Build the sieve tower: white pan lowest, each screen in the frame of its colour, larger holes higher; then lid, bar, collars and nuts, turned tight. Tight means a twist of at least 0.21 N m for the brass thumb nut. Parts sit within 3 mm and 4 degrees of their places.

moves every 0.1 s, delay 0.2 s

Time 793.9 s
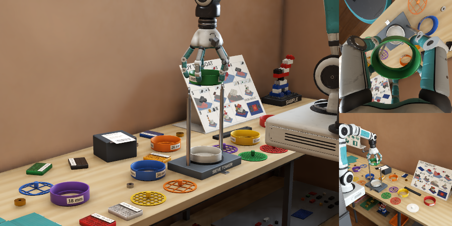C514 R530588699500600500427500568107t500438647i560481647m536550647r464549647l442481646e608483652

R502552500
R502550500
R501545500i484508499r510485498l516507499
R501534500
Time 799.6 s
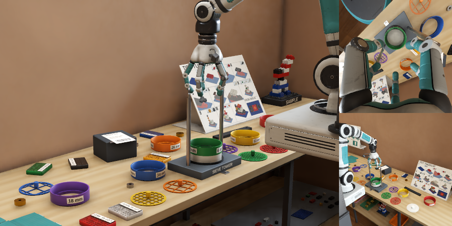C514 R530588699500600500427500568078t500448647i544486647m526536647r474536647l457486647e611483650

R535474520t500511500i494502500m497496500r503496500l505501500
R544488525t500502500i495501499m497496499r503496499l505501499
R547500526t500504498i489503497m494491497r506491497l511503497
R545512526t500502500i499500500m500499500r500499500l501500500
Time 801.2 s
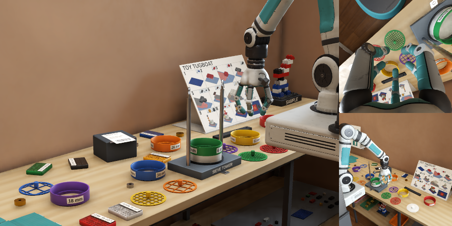C514 R574621725500600499427500568054t500465647i533489647m521528647r479528647l467489647e610485664

R501523499
R501511499
hold
hold
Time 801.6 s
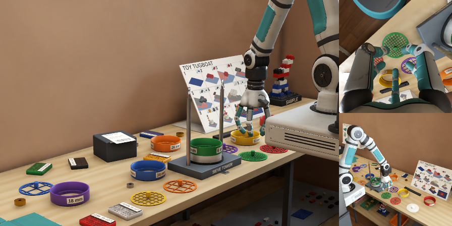C514 R574638725500600500427500568054t500465647i533489647m521528647r479528647l467489647e602490676

hold
hold
R501508500t500504500i497501500m498497500r502497500l504501500
R501517500t500505500i495501500m497496500r503496500l505502500
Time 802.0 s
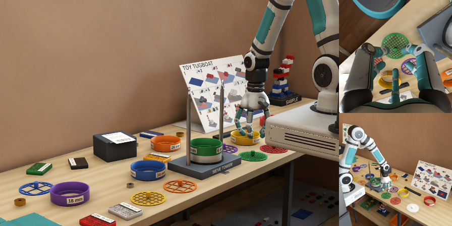C514 R574638725500600500427500568054t500465647i533489647m521528647r479528647l467489647e602490676

R501523500t500505500m497496500r503496500l505502500
R501525501t500505500i495502500m497496500r503496500l505502500
R501524500t500505500i495502500m497496500r503496500l505501500
R500520500t500505500i495502500m497495500r503496500l506501500
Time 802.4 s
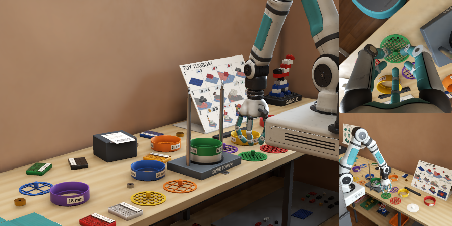C514 R575648725500600500427500568043t500471647i528491647m518524647r482524647l472491647e598495684

R500515500t500505500i495502500m497495500r503495500l506501500
R501510499t500505500i495502500m497495500r503495500l506502500
R501504499t500505500i495502500m496495500r503495500l506502500
Rt500505500i495502500m496495500r504495500l506502500
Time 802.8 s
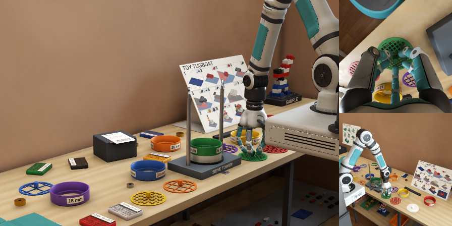C514 R574655725500600500427500568031t500477647i522493647m514519647r486519647l478493647e595499690

R501500500t500505500i494502500m496495500r504495500l506502500
Rt500505500i494501500m496495500r504495500l506502500
Rt500505499i494502499m496495499r504495499l506502499
Rt500505499i494502499m496495499r504495499l506502499
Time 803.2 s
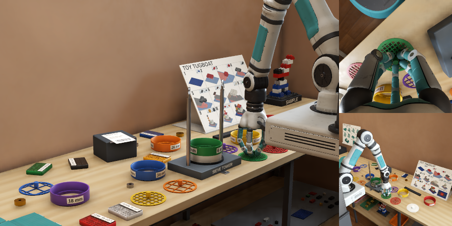C514 R574656725500600500427500568017t500483647i516495647m510513647r490514647l485495647e595500690

Rt500505500i495502499m497496499r503496499
Rt500501499i497501498m498497498r502498498l504502498
Rt500505497i491503495m494492494r505493495l510503494
Rt500509494i486504491m491487490r509488491l515505490
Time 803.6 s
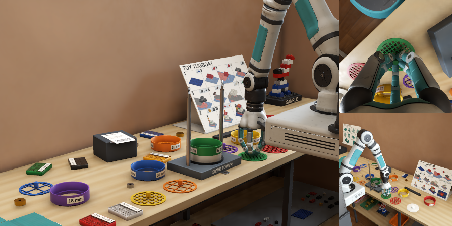C514 R574655725500600500427500568011t500487647i513496647m508511648r492511647l488496648e595499690

Rt500510494i485505490m490487490r509488491l516505489
R501495499l515505490
R501488499
R501478500m491487491r508489492
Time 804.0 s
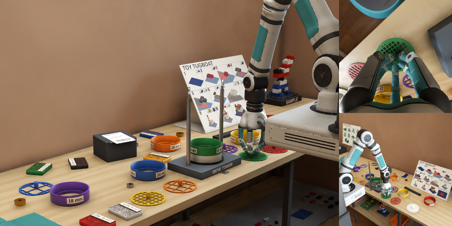C514 R574655725500600500427500568008t500487646i512496646m507510646r493510646l489496646e595499689

R500469500
R500458499
R499450499
R499447498
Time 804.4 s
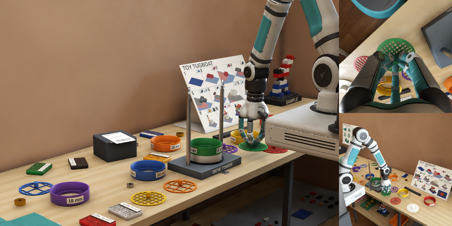C514 R574641725500600500427500568008t500487646i512496646m507510646r493510646l489496646e601492679

R498448498
R496448498
R495448497
R493448496
